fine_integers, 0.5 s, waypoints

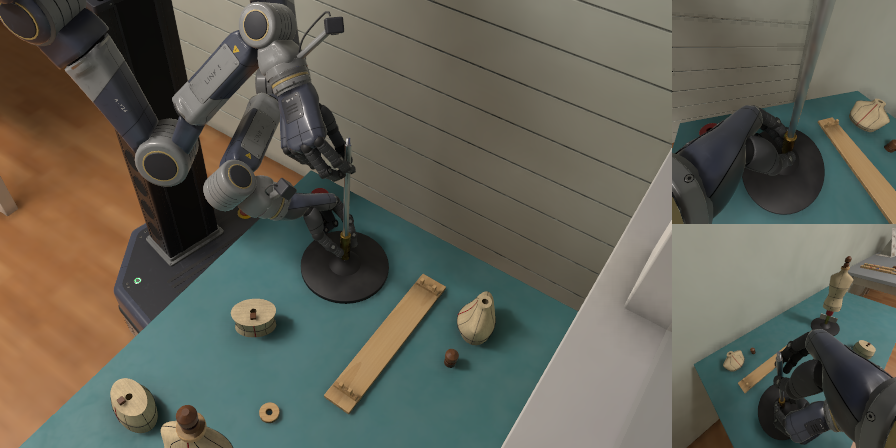R 509 21 270, 45 38 -81, 64 -77 0, 9, tips 14 34 125, 24 58 125, 5 58 125, -10 43 56, -22 42 51. L 507 22 63, 66 9 -74, 14 -99 0, 14, tips 15 -33 125, 24 -61 126, 6 -62 126, -10 -40 66, -21 -39 59. Base. Camera 1035 -482 989, -47 44 -77, 67 74 1
50924,2105,27005,-26356,-9612,-8579,922,1415,3356,12455,2388,5804,12466,479,5753,12524,-996,4319,5581,-2162,4154,5110,50721,2238,6324,-28844,-1993,-11038,1383,1529,-3276,12475,2426,-6101,12644,602,-6217,12571,-970,-4001,6571,-2099,-3934,5934,0,0,0

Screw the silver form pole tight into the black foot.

50924,2105,27005,-22018,-15543,-7099,1241,1441,3362,12448,2397,5991,12466,479,6073,12525,-996,4120,5831,-2165,4094,5368,50842,2669,6124,-30132,8920,-11524,0,1695,-5084,11832,2233,-5230,12282,611,-5256,12160,-966,-3999,6093,-2020,-4041,5479,9,19,-2
